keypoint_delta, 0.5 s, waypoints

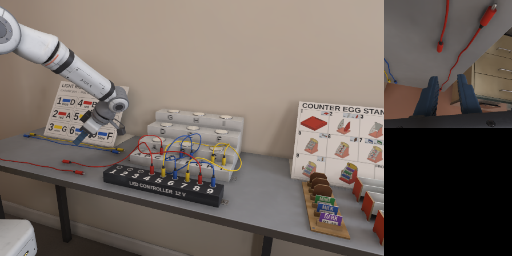R -401 311 848, -69 71 15, -3 17 -98, 24. Base. Camera 427, 1 29 96, 100 -3 0

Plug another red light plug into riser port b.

R453593525481466517461450518 B500500500
